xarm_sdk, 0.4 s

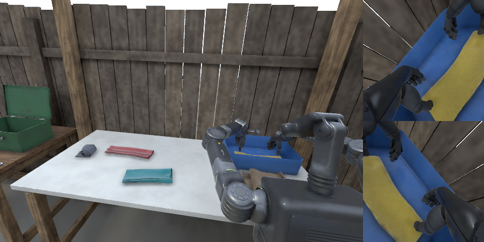R 724 -149 69, -3 0 -100, 93 36 -3, 54, tips 15 12 125, 21 81 125, 4 81 125, -12 81 122, -28 84 109. L 724 68 69, -3 0 -100, -93 36 3, 54, tips 15 -12 124, 21 -81 125, 4 -81 126, -13 -82 122, -28 -83 109. Base. Camera -367 363 641, 93 12 -35, 14 -99 4
right.set_servo_cartesian([724.3, -149.4, 69.5, -178.5, -0.6, 111.1])
right.set_gripper_position(481)
right.move_thumb(14.9, 12.0, 124.6)
right.move_index(20.7, 81.4, 125.2)
right.move_middle(3.9, 81.4, 124.9)
right.move_ring(-12.4, 81.2, 122.0)
right.move_little(-28.0, 83.6, 109.1)
left.set_servo_cartesian([724.0, 68.4, 68.7, 178.3, -0.6, -111.1])
left.set_gripper_position(482)
left.move_thumb(15.0, -11.9, 124.4)
left.move_index(20.9, -81.2, 125.3)
left.move_middle(3.8, -81.5, 125.5)
left.move_ring(-12.9, -81.8, 121.9)
left.move_little(-27.9, -83.4, 108.8)
base.move(0.0, 0.0, 0.0)

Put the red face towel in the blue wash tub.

right.set_servo_cartesian([721.8, -150.8, 115.2, -181.4, 0.6, 111.1])
right.set_gripper_position(483)
right.move_thumb(15.0, 12.1, 124.6)
right.move_index(20.3, 82.1, 125.2)
right.move_middle(3.9, 81.2, 124.9)
right.move_ring(-12.4, 81.4, 122.0)
right.move_little(-28.3, 82.9, 109.4)
left.set_servo_cartesian([721.2, 70.4, 113.8, 181.2, 0.5, -111.1])
left.set_gripper_position(485)
left.move_thumb(14.9, -11.4, 123.8)
left.move_index(21.2, -81.8, 125.6)
left.move_middle(3.7, -82.0, 125.5)
left.move_ring(-12.8, -81.8, 121.8)
left.move_little(-28.1, -83.0, 109.1)
